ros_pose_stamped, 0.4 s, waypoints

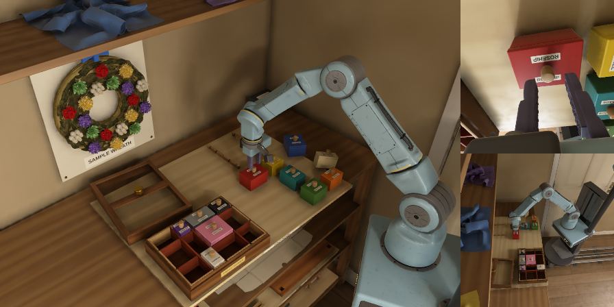R 597 -136 101, 0 -1 -100, -39 -92 1, 28. Camera 243 956 1015, 29 -74 -60, -93 -37 0
pose: {position: {x: 0.5971, y: -0.1365, z: 0.1014}, orientation: {x: 0.980, y: -0.197, z: -0.001, w: 0.004}}
gripper: {position: 0.0284}

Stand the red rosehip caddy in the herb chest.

pose: {position: {x: 0.5944, y: -0.1407, z: 0.0766}, orientation: {x: 0.980, y: -0.197, z: -0.001, w: 0.004}}
gripper: {position: 0.0279}
